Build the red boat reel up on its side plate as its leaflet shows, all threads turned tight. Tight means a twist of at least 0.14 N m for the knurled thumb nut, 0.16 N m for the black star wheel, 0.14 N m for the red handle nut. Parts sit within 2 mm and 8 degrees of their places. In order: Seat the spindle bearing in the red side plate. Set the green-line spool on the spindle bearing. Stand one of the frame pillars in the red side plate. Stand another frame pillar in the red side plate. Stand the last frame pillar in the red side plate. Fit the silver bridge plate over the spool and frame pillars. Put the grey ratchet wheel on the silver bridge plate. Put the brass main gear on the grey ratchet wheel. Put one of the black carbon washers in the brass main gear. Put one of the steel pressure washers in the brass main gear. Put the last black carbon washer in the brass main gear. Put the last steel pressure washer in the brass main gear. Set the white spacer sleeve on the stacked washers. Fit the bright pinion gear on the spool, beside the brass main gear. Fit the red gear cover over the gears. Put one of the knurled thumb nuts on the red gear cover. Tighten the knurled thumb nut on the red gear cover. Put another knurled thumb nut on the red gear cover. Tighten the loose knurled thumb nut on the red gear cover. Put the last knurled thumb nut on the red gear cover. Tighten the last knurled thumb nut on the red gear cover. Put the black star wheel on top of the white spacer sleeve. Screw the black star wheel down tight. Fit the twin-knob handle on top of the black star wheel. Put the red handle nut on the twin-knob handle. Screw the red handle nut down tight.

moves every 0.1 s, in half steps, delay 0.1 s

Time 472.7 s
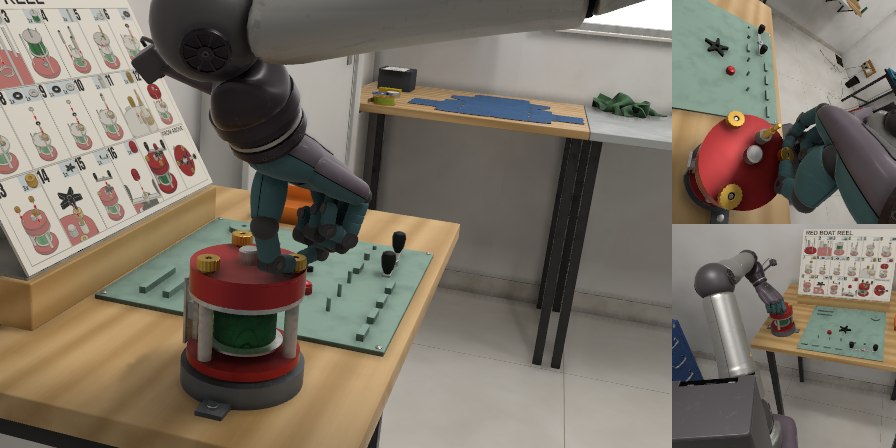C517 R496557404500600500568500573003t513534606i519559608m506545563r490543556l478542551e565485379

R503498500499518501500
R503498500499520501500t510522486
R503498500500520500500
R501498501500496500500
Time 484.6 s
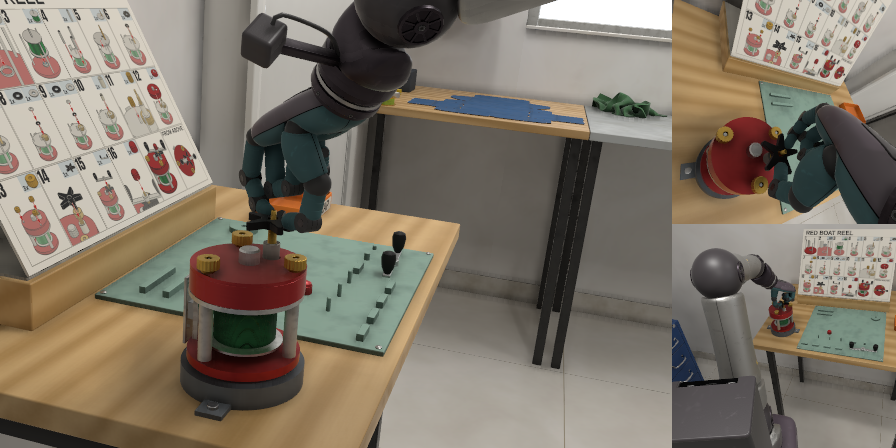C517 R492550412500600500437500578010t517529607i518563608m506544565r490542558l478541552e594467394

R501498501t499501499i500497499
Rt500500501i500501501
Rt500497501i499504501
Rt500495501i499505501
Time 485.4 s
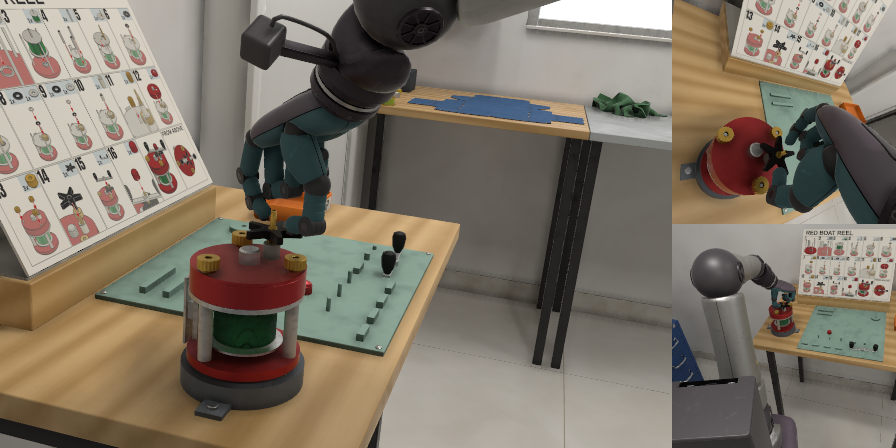C517 R491550412500600500437500578020t517522607i517570608m506544567r490542559l478541554e594467394

R501500501m500500504r500500502l501498503
R503502500m500500503r500500502l501499503
R503506500r500500502
R503508500
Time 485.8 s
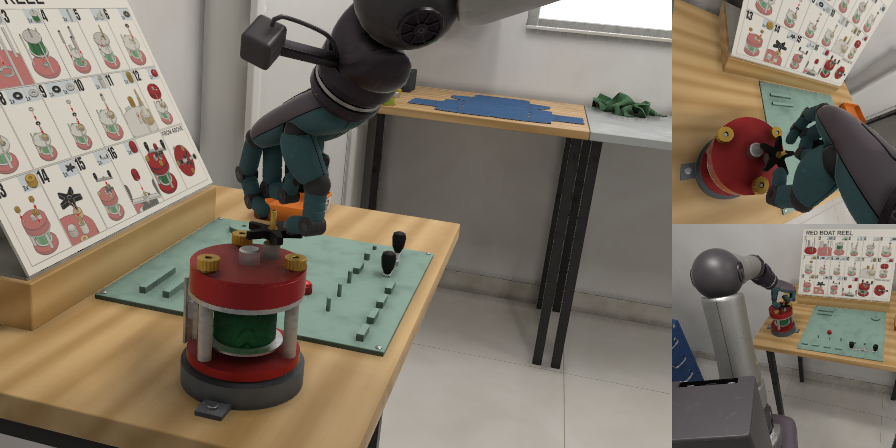C517 R491550412500600500437500578019t517523607i517571607m506543573r490541563l479538558e594467394

R501510501l500500501
R501510501r500499501
hold
hold
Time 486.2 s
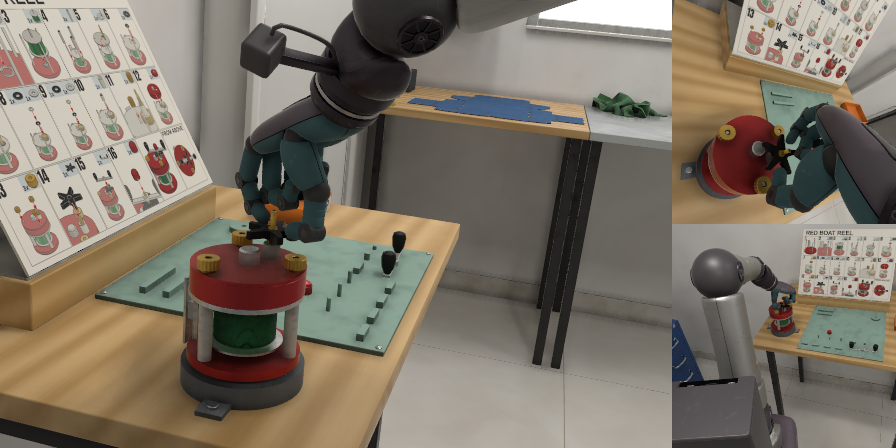C517 R491552412500600500437500578019t517523607i517571607m506544574r490541565l478539559e594467394

Rr500499501
hold
hold
R501476501
R501454501
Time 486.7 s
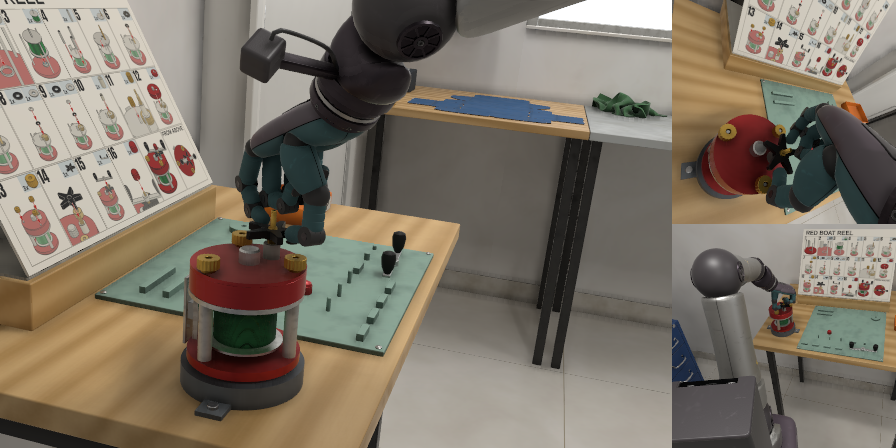C517 R492552412500600500437500578019t517523607i517571607m506544574r490540566l478539559e594467394

R501434501
R503430503
R504448501
hold
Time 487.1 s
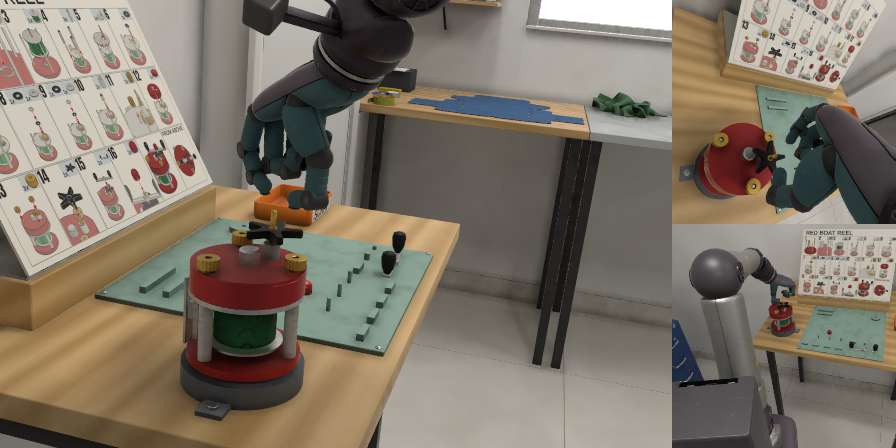C517 R492543412500600500437500578019t517523607i517571607m506544574r490540566l478539559e596466395

R503486500
hold
hold
hold
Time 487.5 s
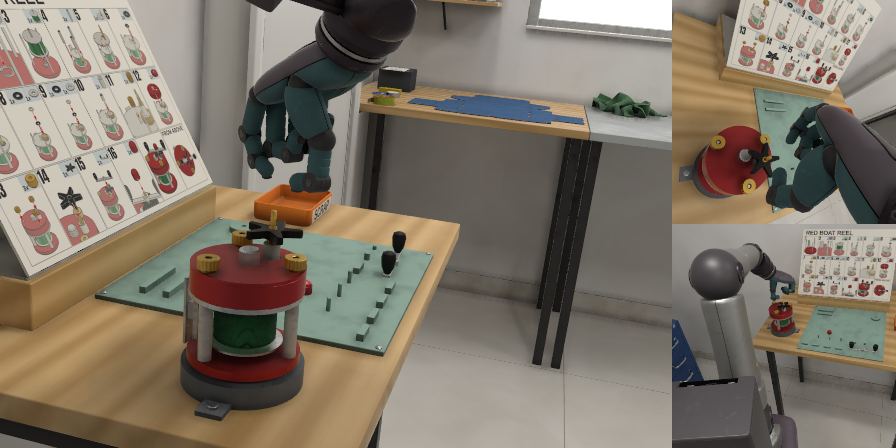C517 R492541412500600500437500578019t517523607i517571607m506544574r490540566l478539559e597466395

hold
Rt513507502i499508504m500500506r500500501
Rt536525500i500529510m498510532r500501517l501499504
Rt548544489i503553503m497553551r497527548l497508529
Rt537557475i508560487m498597529r493579546l488543544
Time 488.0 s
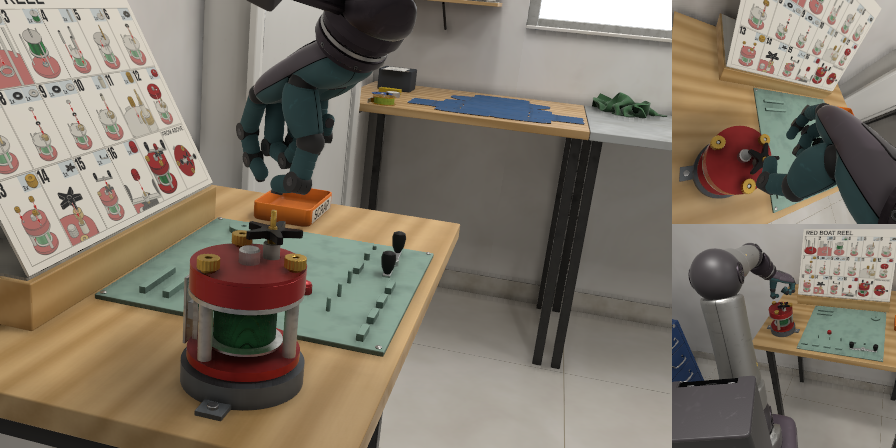C517 R492541412500600500437500578017t541536610i516589616m505546594r490539576l479538562e597466395

Rt508558466i508543480m500598495r493598517l479577525
Rt491542473i507520485r496574489l483575498
Rt491521484i504503497m501514491l493540487
Rt496504498i499489511m500493506r500509492l500510492
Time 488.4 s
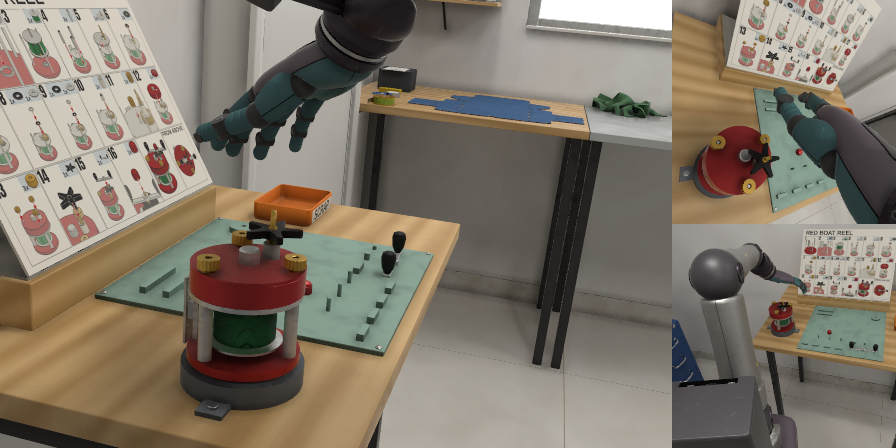C517 R492541412500600500437500578031t562600575i525642599m504650605r483636606l459614593e597466395

Rt498485511i491460526m499452521r501482510l501496503
Rt489470516i490428527m500411500r504430512l506466513
Rt476458510i495423514m502411467r507404479l514430498
Rt467457497i500443501m503443452r506425454l516430470
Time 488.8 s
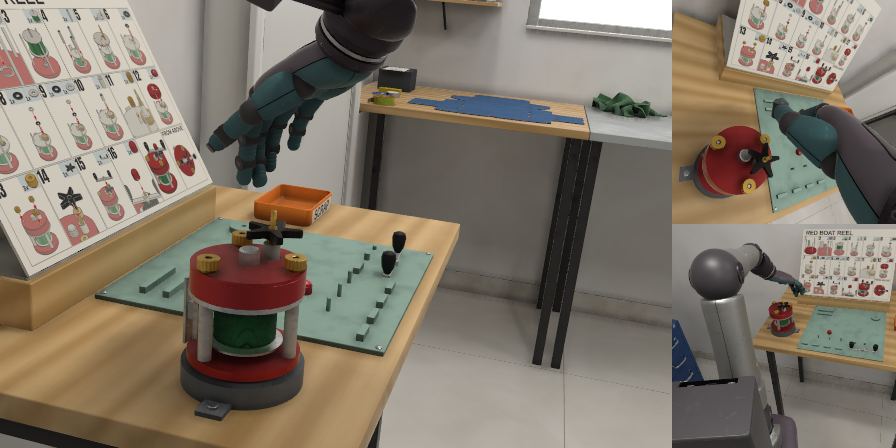C517 R492541412500600500437500578000t553583588i516590628m503578621r485593620l464597602e597466395

Rt475469493m502482467r504469453l507456460
Rt486484495i500492498r501496477
Rt494495497i500497499m500499494r500500492l504499491
Rt498498499m500500496r500500497l502500495
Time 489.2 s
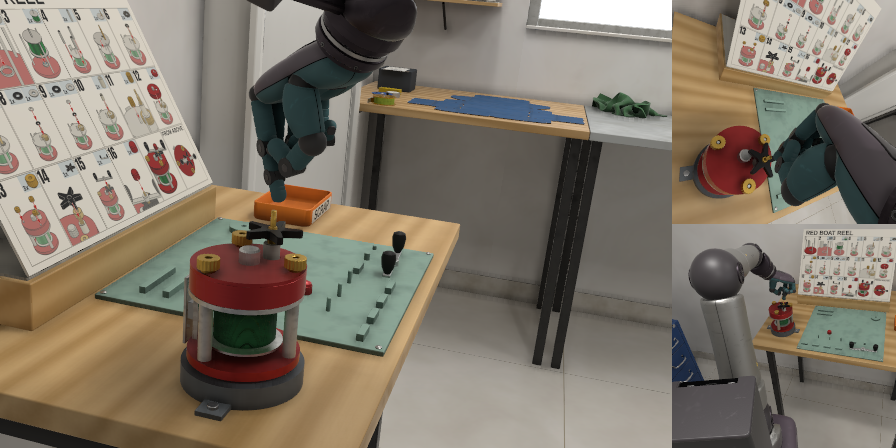C517 R492541412500600500437500578000t524546582i517550625m506544578r490540568l476538564e597466395

R501500504503502506500t498498498i500499500l501501496
R500500506508506511500i500499500
R500498508514510517500
R500500508520512523500t499500500
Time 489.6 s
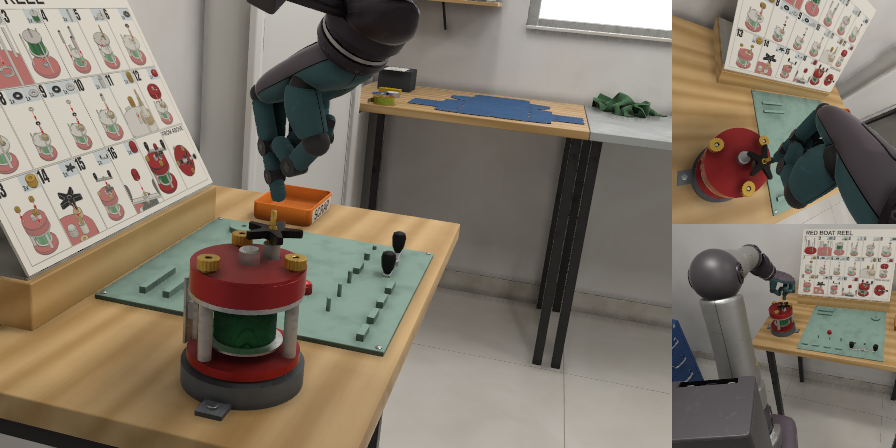C517 R491541412497600503438496579000t522544580i517548625m506544575r490540566l478539560e598466395

R499500510523514528500
R499504510524516530500
R499510510524514527500
R497518508521512524500
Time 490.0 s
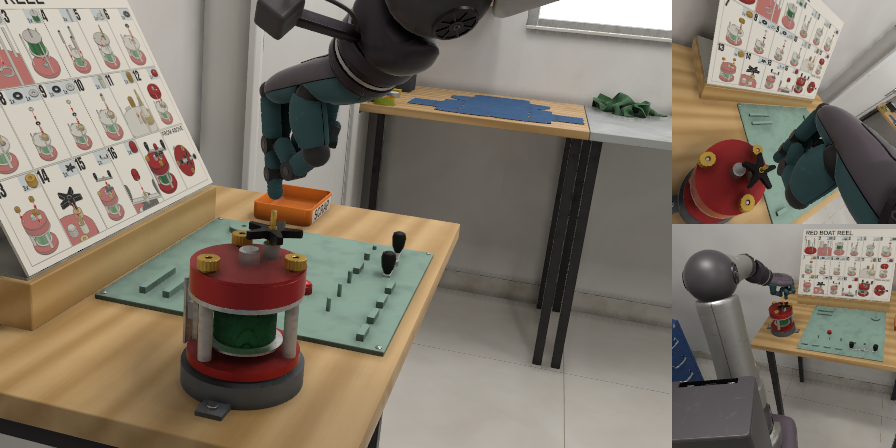C517 R491541414484598515446479582000t521544580i517548625m506544575r490540566l478539560e599466393

R499526507517508517500
R500530506511506511500
R501522504
R503514503
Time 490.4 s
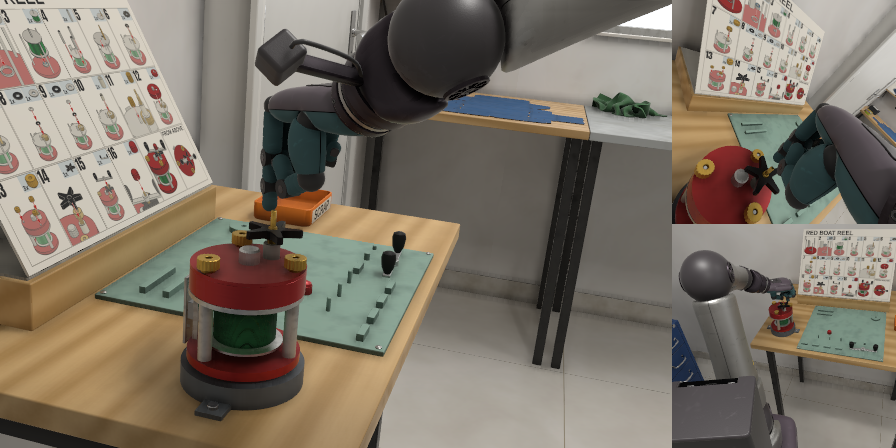C517 R490545415476594524452467582000t521544580i517548625m506544575r490540566l478539560e597467390

hold
hold
hold
hold
hold
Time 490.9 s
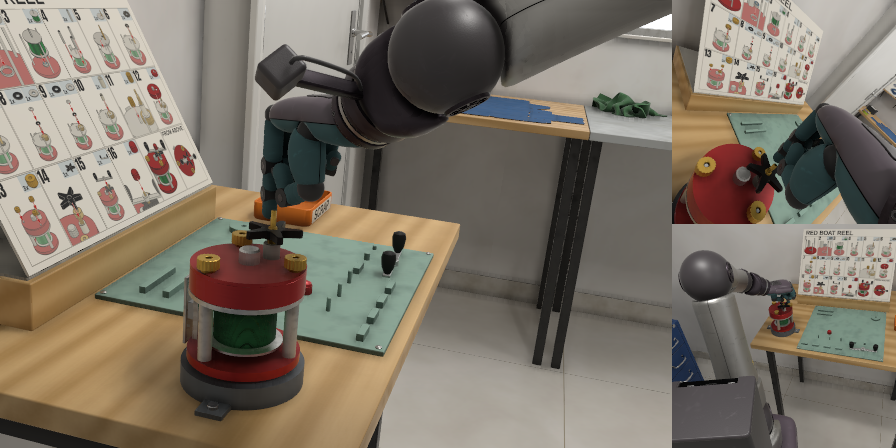C517 R490546416476594525453466581000t521544580i517548625m506544575r490540566l478539560e596467389

hold
R501498504
hold
hold
R501500501
R501500501
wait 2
R503504500
R503510500
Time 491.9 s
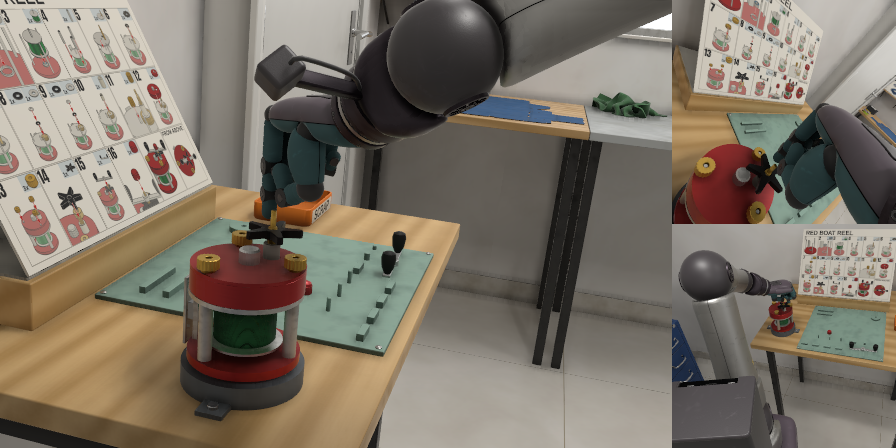C517 R490546416476594525453466581000t521544580i517548625m506544575r490540566l478539560e596467389

R503516500
R503518500
R503514500
R503510500
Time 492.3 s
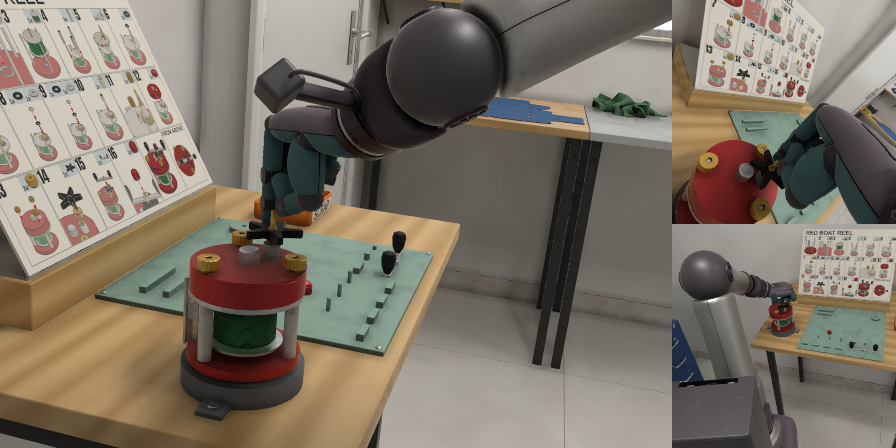C517 R490549416476594525453466582000t521544580i517548625m506544575r490540566l478539560e595467389

R507506501
R511502503
R520500503
R525500500
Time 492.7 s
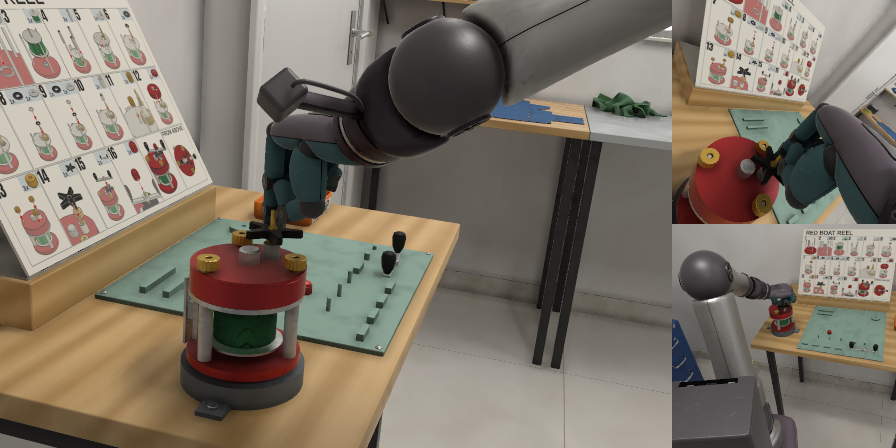C517 R491550416476594525453466581000t521544580i517549625m506544575r490540566l478539560e595467389

R533500493
R534498483
R530498473i500498499
R523498466i501497499
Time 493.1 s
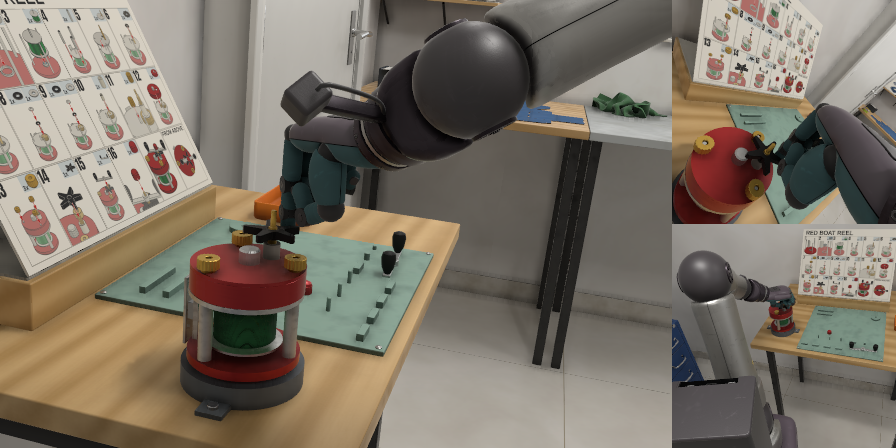C517 R495550414476594525453466582000t521544580i517550625m506544575r490540566l478539560e598466390

R509498460i501496499
R497500460i501497499
R483500463i500496499
R472500469499500501500i500495498
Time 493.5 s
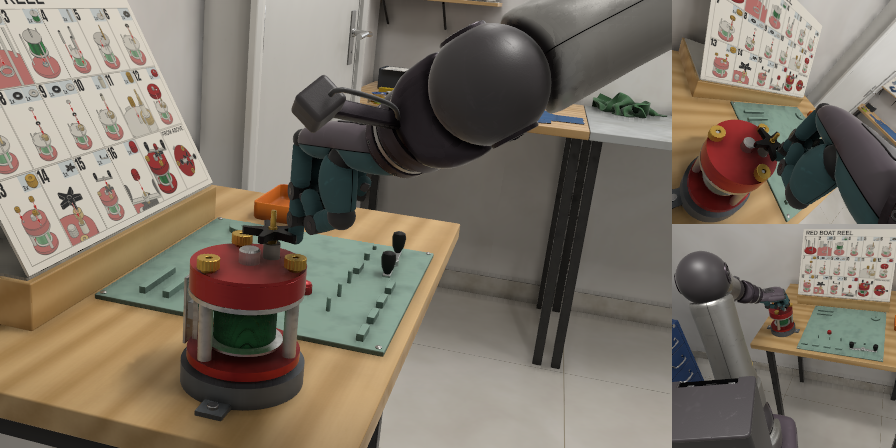C517 R496550409476594525453466582000t521544580i517548625m506544575r490540566l478539560e599466389

R465498481
R460498494
R462498510i500498499
R466498522i500499500
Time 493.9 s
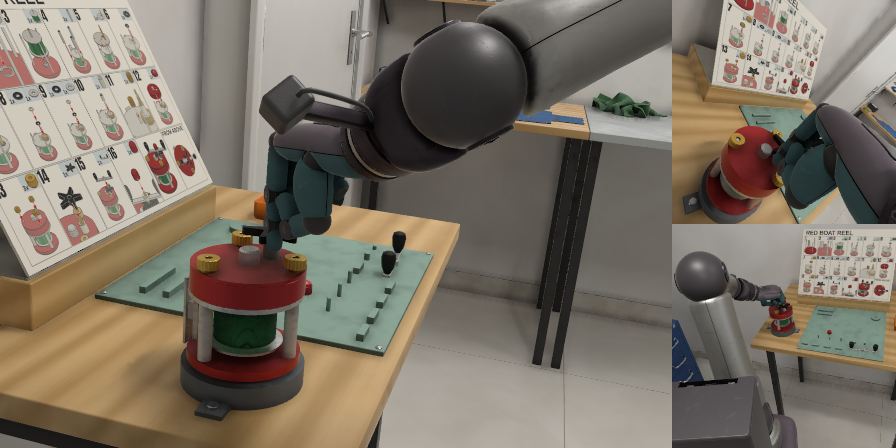C517 R491550405475594525453466582000t521544580i518544623m506544575r490540566l478539560e595467387

R474498534
R486498542i499503501
R500498545i499504502
R514498545i499503501
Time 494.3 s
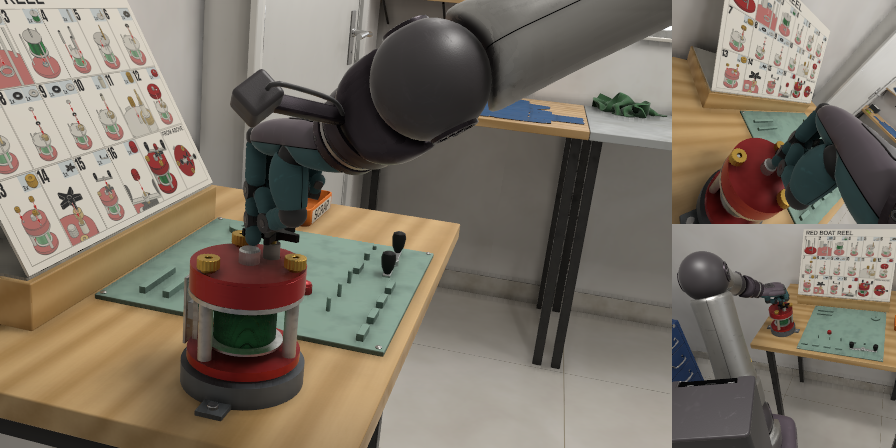C517 R486550409475594525453466582000t521544580i518543623m506544575r490540566l478539560e592469386

R528498540i499503501
R539500534i499506502
R548498520
R547498504
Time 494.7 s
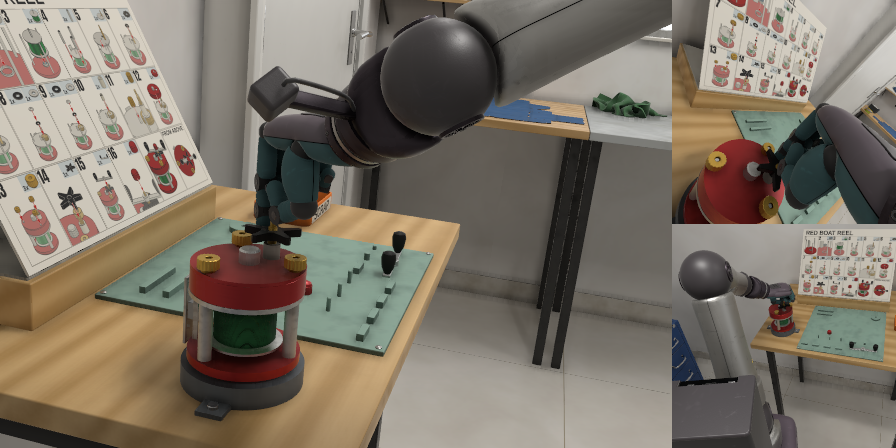C517 R490550415475594525453466582000t521544580i517548625m506544575r490540566l478539560e594468388

R542500489i500501500
R535500476i500501500
R526500466
R514498460i500498500
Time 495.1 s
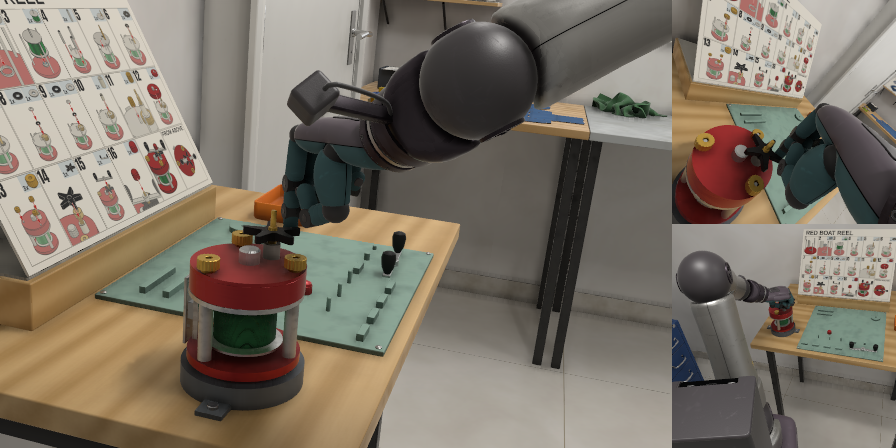C517 R496550413475594525454466582000t521544580i516554626m506544575r490540566l478539560e599466390

R500500460
R486498463i500495499
R475500469500500500500
R465498479
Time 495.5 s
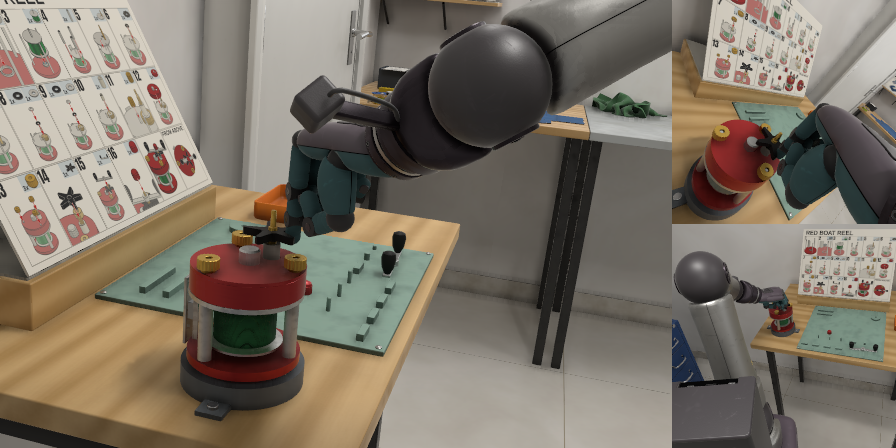C517 R496550408475594525454466582000t521544580i516554626m506544575r490540566l478539560e599466389

R460500491i501494498
R458498505i501495498
R463498520i501496498
R470498532
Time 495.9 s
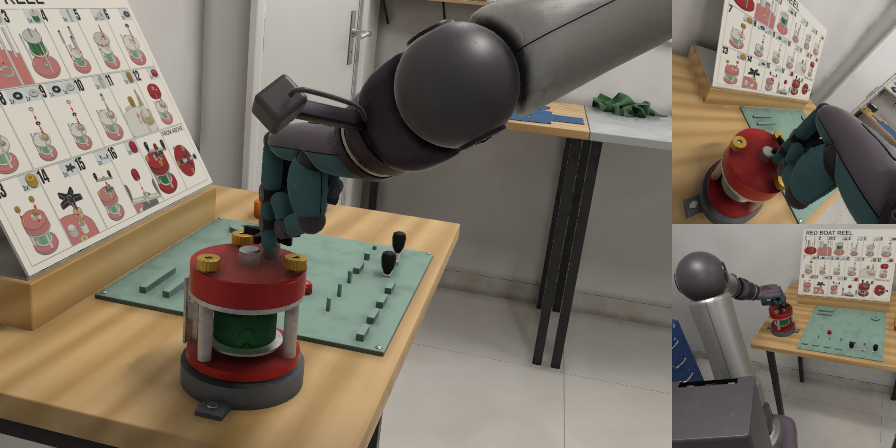C517 R490550406475594525453466582000t521544580i518544623m506544575r490540566l478539560e595468386

R483498540i499502501
R496500544i499503501
R511500545
R525498543
